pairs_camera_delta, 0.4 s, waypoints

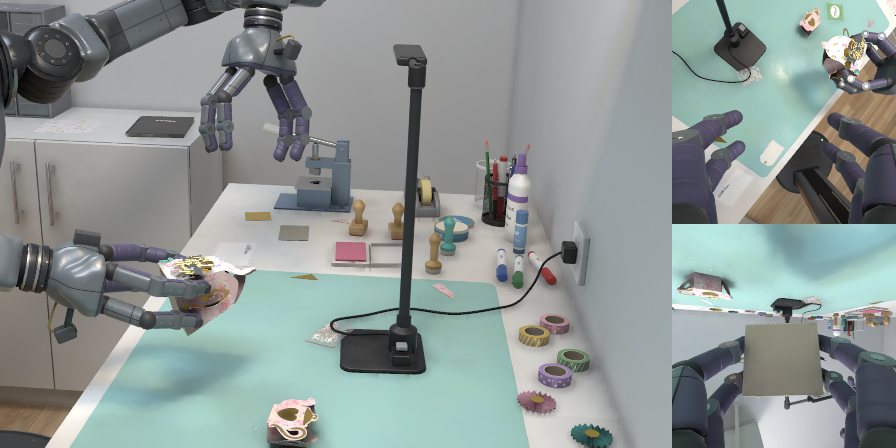R -198 87 1206, 90 17 40, -34 -29 89, 75, tips 22 -50 176, 22 45 176, -22 42 176, -22 -45 176. L -125 -121 1410, -7 100 -2, -78 -6 -62, 107, tips 22 64 176, 22 -62 176, -22 -62 176, -22 62 176. Camera 623, 3 -95 -32

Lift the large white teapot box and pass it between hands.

R: position x=-10 y=-47 z=-2 rotation rx=+5.1 ry=+4.1 rz=-16.5 grip=-15 thumb thumb_x=+0 thumb_y=+3 thumb_z=-1 index index_x=+0 index_y=-6 index_z=-1 middle middle_x=+0 middle_y=-7 middle_z=-1 ring ring_x=+0 ring_y=+7 ring_z=-1 | L: position x=-48 y=-1 z=-75 rotation rx=-15.7 ry=+0.7 rz=+2.4 grip=-6 thumb thumb_x=+0 thumb_y=-4 thumb_z=+0 index index_x=+0 index_y=+1 index_z=+0 middle middle_x=+0 middle_y=+1 middle_z=+0 ring ring_x=+0 ring_y=-1 ring_z=+0
